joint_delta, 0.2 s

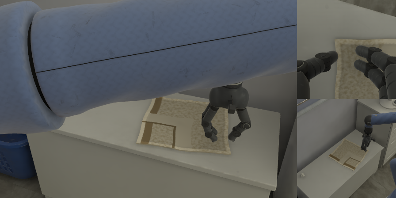R joints 111 63 -128 103 -69 4 27, 691 -527 522, 0 0 -100, -19 98 0, 32, tips 0 -28 176, 15 26 178, -15 26 178. Torso joints 348. Camera -102 -590 1120, 79 31 -53, 36 -93 0

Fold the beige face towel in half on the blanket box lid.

R499500500498501501496501t500500500i500500500m500500500
